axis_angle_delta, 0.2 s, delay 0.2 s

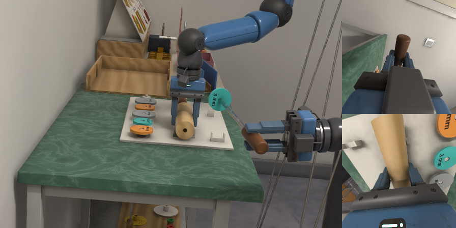R 421 -182 36, -1 0 -100, 87 -50 -1, 49. L 537 254 141, 90 -43 -8, 12 5 99, 27. Base. Camera 1241 1092 476, -50 -82 -27, -86 50 9

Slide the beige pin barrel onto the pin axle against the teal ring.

right position: 0.0 0.8 3.6; rotation: -0.48 -0.68 0.56 2.2; gripper: 3.9
left position: 0.0 0.0 0.0; rotation: -0.97 -0.23 0.01 0.2; gripper: 0.0
base: 0.0 0.0 0.0
